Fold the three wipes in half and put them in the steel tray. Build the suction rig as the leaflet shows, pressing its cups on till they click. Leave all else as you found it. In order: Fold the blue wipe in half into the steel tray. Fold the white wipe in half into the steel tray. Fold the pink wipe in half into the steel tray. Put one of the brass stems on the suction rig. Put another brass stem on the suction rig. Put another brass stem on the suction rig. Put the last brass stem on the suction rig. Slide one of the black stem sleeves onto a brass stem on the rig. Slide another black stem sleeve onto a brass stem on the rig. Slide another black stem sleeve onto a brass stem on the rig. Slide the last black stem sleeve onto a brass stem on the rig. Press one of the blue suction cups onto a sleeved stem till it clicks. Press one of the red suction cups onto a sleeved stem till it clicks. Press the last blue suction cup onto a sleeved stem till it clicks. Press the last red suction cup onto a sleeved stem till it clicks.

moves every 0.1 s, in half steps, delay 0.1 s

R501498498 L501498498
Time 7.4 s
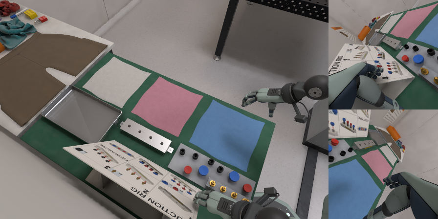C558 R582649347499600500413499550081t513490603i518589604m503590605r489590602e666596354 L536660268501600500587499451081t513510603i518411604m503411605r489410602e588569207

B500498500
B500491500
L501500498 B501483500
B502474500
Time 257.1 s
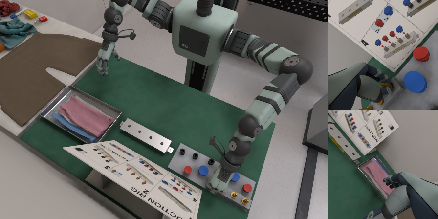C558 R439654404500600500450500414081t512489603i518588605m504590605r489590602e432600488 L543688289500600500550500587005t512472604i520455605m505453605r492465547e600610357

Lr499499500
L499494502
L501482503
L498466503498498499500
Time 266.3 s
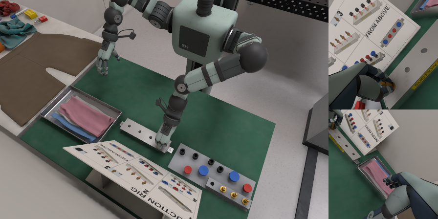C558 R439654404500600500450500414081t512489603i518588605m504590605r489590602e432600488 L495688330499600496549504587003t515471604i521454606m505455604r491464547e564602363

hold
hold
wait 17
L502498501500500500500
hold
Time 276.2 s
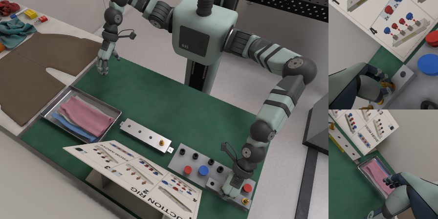C558 R439654404500600500450500414081t512489603i518588605m504590605r489590602e432600488 L552688284500600499550501587007t512472604i521454605m504452606r492466550e603612358

Lt503481493r500499498
hold
hold
hold
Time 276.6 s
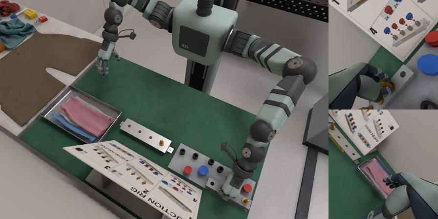C558 R439654404500600500450500414081t512489603i518588605m504590605r489590602e432600488 L552688284500600499550501587006t513472604i521454605m503453606r492465548e603612358

Li497510496m501513493r500499499
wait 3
Lt501482493m501513492
hold
hold
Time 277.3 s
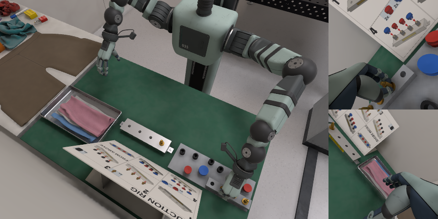C558 R439654404500600500450500414081t512489603i518588605m504590605r489590602e432600488 L552688284500600499550501587006t513472604i521453605m504452606r492464546e604612358

hold
hold
hold
L499484504501500498500
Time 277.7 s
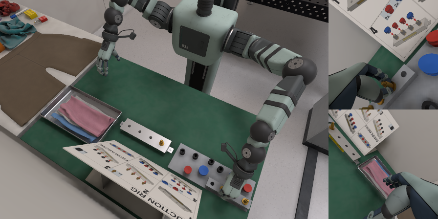C558 R439654404500600500450500414081t512489603i518588605m504590605r489590602e432600488 L552688284500600499550501587007t512472604i521454605m508451606r492464546e604612358

L498468506t504482494
L491450511
L482442517
L469452525t506485495i497509496m497507497e488482507
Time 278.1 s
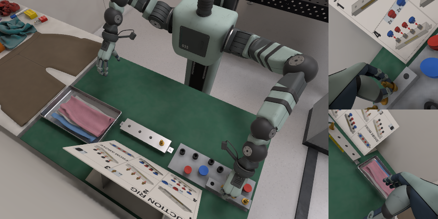C558 R439654404500600500450500414081t512489603i518588605m504590605r489590602e432600488 L551683284501600500550500587005t511471604i521454605m508454605r492464546e603609359

L458470532t504488496m499498502
L452482533i496512495m500495504
L451486535
L450490539t504488496m500498501
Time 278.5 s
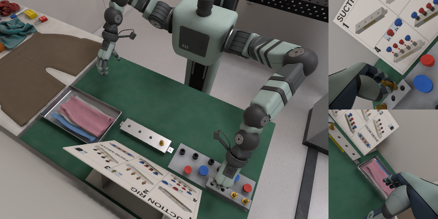C558 R439654404500600500450500414081t512489603i518588605m504590605r489590602e432600488 L544676290501600500550500587002t512470604i521452606m505460602r492464546e600605361

L449490541
L445490540
L446492539t503487496i498514495
L445494540t503487495i498514494
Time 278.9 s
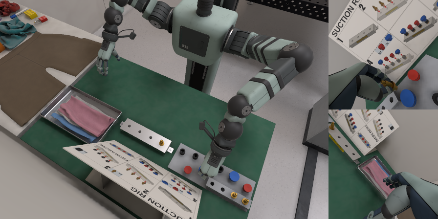C558 R439654404500600500450500414081t512489603i518588605m504590605r489590602e432600488 L532674298501600500550500587002t512470604i520451606m505459603r492464546e595601362

L445494543t503486495
L444494545i496515493
L443494544
L443494544t505487495e457496503
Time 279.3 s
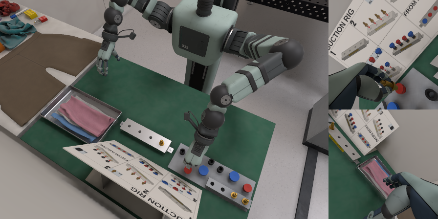C558 R439654404500600500450500414081t512489603i518588605m504590605r489590602e432600488 L519673307501600500550500587002t511469604i521452606m505458604r492464546e586598363

L444496545
L446498546502500501500
L446498546
L447496544
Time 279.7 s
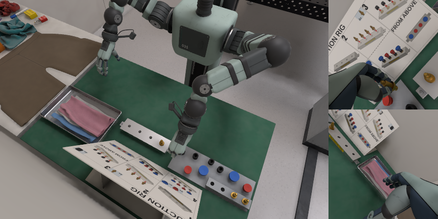C558 R438654404500600500450500414081t512489603i518588605m504590605r489590602e432600488 L506673317500600500550500587002t511470604i521452606m505458604r492464546e577597364

L447498544
L449500545
L450502546
L454508544
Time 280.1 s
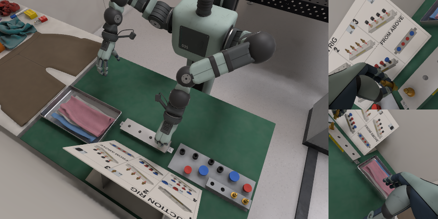C558 R438654404500600500450500414081t512489603i518588605m504590605r489590602e432600488 L495673326500600500550500587002t511470604i521452606m505458604r492464546e567596367

L459514540
L466524533
L475532524
L486532515
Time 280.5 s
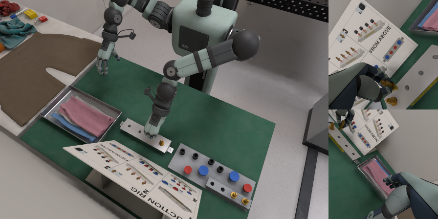C558 R438654404500600500450500414081t512489603i518588605m504590605r489590602e432600488 L485676334501600500550499587002t511470604i521452606m505458604r492464546e557597370

L492524509
L498514506
hold
hold
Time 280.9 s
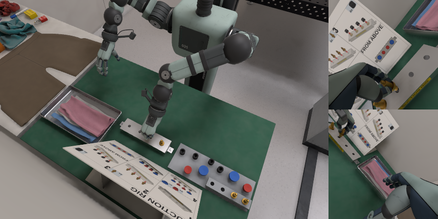C558 R438654404500600500450500414081t512489603i518588605m504590605r489590602e432600488 L482682337501600500550499587002t511470604i521452606m505458604r492464546e553600370

hold
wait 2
L506498499e502506494
Le503508492
hold
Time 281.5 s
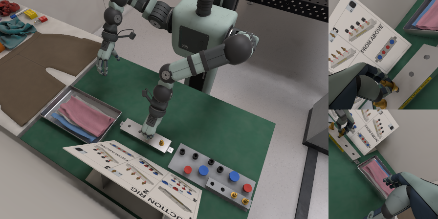C558 R438654404500600500450500414081t512489603i518588605m504590605r489590602e432600488 L482682336500600500550500587002t511470604i521452606m505458604r492464546e554600370

hold
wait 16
Lt506487495i496515493
hold
hold
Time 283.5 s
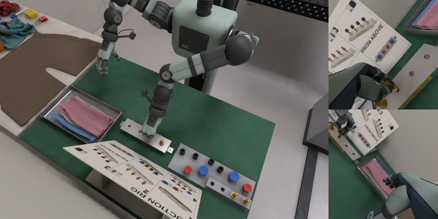C558 R438654404500600500450500414081t512489603i518588605m504590605r489590602e432600488 L482682336500600500550500587002t511470604i520452606m505458604r492464546e554600369

hold
hold
Lt504485495m500497502
hold
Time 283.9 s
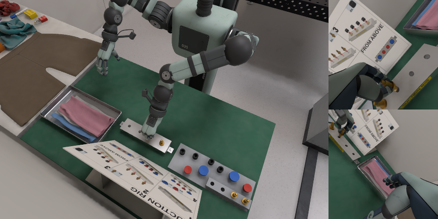C558 R438654404500600500450500414081t512489603i518588605m504590605r489590602e432600488 L482682336500600500550500587003t513470604i518451606m505459603r492464546e554600369

Lt503485495i498517493
Lm501498501
Lt503484494i500516493
Lt501484494i503515494
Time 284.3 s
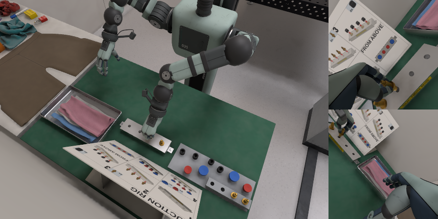C558 R438654404500600500450500414081t512489603i518588605m504590605r489590602e432600488 L482682336500600500550500587002t514470604i514450606m505460603r492464546e554600369

L504498501496500502500t499487495m501496502
L504500501493500503500i498517492
L506500502492500505500
L508502503491500506500
